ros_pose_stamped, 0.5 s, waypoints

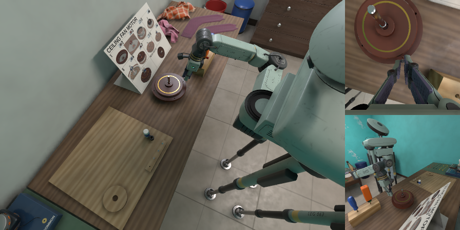R 606 -162 863, 20 13 -97, 44 -90 -3, 8. Base. Camera 310 399 1602, 27 -38 -88, -82 -57 -1
pose: {position: {x: 0.6061, y: -0.1621, z: 0.8632}, orientation: {x: -0.968, y: -0.223, z: -0.111, w: 0.041}}
gripper: {position: 0.0081}
base: {forward: 0.0000, left: 0.0000, turn_left: 0.000}

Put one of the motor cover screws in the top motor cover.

pose: {position: {x: 0.6088, y: -0.1611, z: 0.8536}, orientation: {x: -0.968, y: -0.223, z: -0.111, w: 0.040}}
gripper: {position: 0.0000}
